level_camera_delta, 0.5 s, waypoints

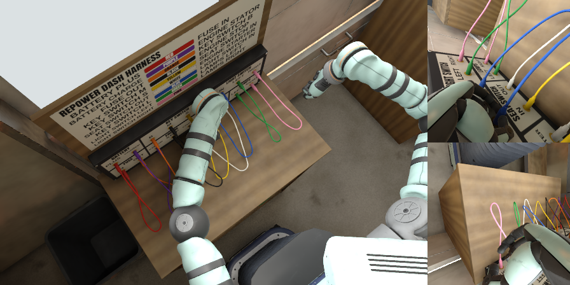R 288 910 484, -9 76 64, -54 50 -67, 10, tips 14 23 90, 15 56 92, 6 36 62. L -27 954 420, -50 85 13, -68 -30 -67, 2, tips 17 -29 89, 15 -50 93, 6 -38 53. Base. Camera 1075, 0 95 31, 100 0 0

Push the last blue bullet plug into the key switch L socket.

R500500500500500500501t501500500i500500500m500500500 L505469463499503501523t497518503i498482499m500500505 B500500500
